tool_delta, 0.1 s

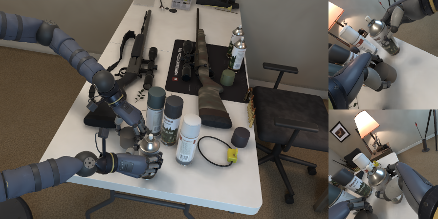R 26 765 667, 44 37 82, 88 0 -47, 58, tips 15 12 124, 21 84 125, 4 86 125, -12 85 121, -28 80 109. L -51 808 769, 0 100 0, -92 0 40, 55, tips 15 -13 124, 21 -83 125, 4 -84 125, -13 -75 121, -28 -78 109. Camera 879, 7 65 75, 100 -10 0

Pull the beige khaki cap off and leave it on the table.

R500501500500500500485t501540489i499476497m500486498r500494500l500500500 L501500525500500500485t502460489i499526495m501514497r500503500l500500500
